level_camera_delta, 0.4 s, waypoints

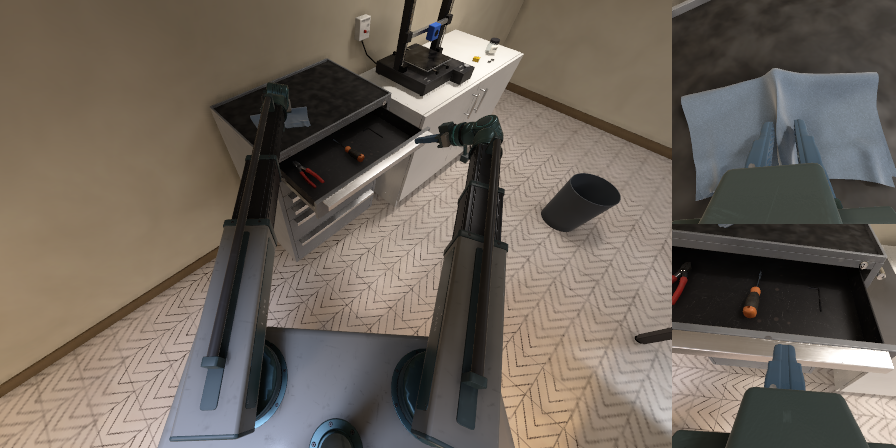R 294 593 758, -54 60 60, 74 -1 67, 0. L -224 630 955, -16 75 64, 97 1 23, 21. Camera 766, 0 83 56, 100 0 0

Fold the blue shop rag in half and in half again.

R500500500500500500500 L500505500497500499500
